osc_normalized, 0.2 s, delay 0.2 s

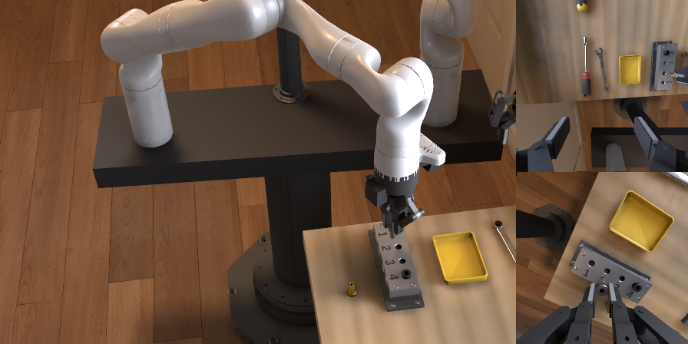R 524 164 113, 0 -1 -100, 84 54 0, 16. L 485 397 266, 0 0 -100, 0 -100 0, 85. Camera 1546 -9 1291, -70 -4 -71, 2 100 -8

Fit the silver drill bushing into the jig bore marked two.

[0.002, 0.004, -0.011, 0.000, 0.000, 0.000, 1.00, 0.000, 0.000, 0.000, 0.000, 0.000, 0.000, -1.00]
